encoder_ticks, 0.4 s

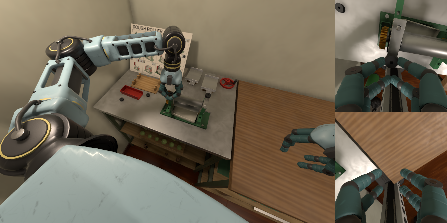R joints 86 73 -70 127 -81 103 -4, 371 -265 214, 0 0 -100, -51 -86 0, 32, tips 19 -24 131, 19 24 131, -19 24 131, -19 -25 131. L joints 92 52 -86 110 -81 97 -15, 425 189 174, -11 -3 -99, 29 -96 0, 18, tips 19 17 130, 19 -17 131, -19 -6 127, -19 5 127. Torso joints 710. Base. Head 29 56. Camera 116 34 558, 49 27 -83, 48 -88 0
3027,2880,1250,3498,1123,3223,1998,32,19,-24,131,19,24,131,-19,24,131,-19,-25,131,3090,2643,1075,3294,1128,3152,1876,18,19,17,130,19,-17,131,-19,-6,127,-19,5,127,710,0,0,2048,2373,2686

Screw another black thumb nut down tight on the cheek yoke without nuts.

3027,2881,1251,3499,1124,3223,1998,32,19,-25,131,19,24,131,-19,25,131,-19,-25,131,3082,2632,1085,3302,1065,3209,1143,3,18,0,123,20,11,117,-19,8,119,-19,-9,119,710,0,0,2048,2372,2686
